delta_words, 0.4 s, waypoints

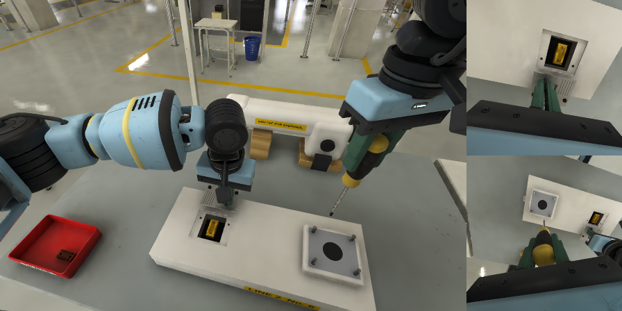R 193 232 227, 0 100 0, -97 0 -23, 29. L -15 428 292, -1 100 0, -97 -1 25, 4. Base. Head 6 45. Camera 527, 0 70 71, 100 0 0

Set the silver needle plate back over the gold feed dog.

R right 0 close 29 L left 14 up 1 near 54 tipaway 0 close 4
